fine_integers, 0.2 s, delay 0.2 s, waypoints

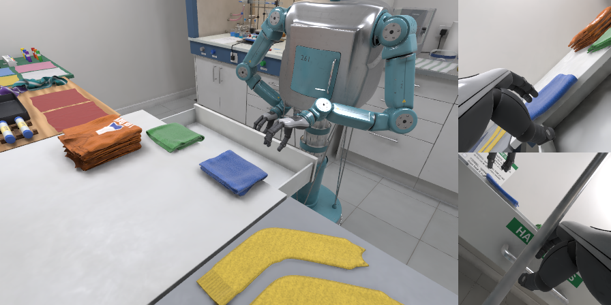R 233 -179 738, 66 0 -75, 75 0 66, 40, tips 15 19 124, 21 74 125, 4 75 125. L 458 75 876, 58 -11 -81, -79 15 -59, 62, tips 15 -8 124, 21 -85 125, 4 -85 125. Base. Camera 1133 554 1364, -58 -61 -54, -73 69 0
23310,-17916,73765,18006,17990,6875,4042,1467,1930,12424,2143,7439,12503,445,7506,12505,45829,7473,87624,-16928,20525,-6710,6221,1510,-805,12440,2106,-8506,12545,379,-8546,12515,0,0,0

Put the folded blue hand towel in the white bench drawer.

23398,-17909,73787,18014,17984,6927,4024,1483,1940,12426,2147,7437,12493,444,7473,12521,45784,7416,87568,-16869,20430,-6858,6191,1481,-725,12393,2072,-8536,12528,385,-8543,12571,51,17,0
